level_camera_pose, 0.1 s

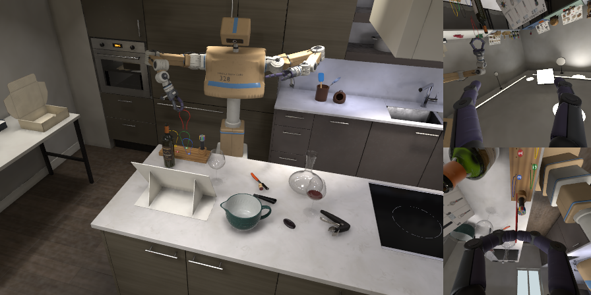R -233 846 1761, 47 87 -14, 27 1 96, 0, tips 0 -7 130, 0 6 131. L 326 631 1780, -86 7 -51, 48 -20 -85, 126, tips 0 75 146, 0 -74 147. Base. Camera 1190, 1 53 85, 100 -2 0
R442712690547587486527501596000t500500500i500500500 L582658695414507449548480415126t500500500i500500500 B500500500

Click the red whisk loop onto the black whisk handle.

R454707689548587486527500596000t500506496i500490494
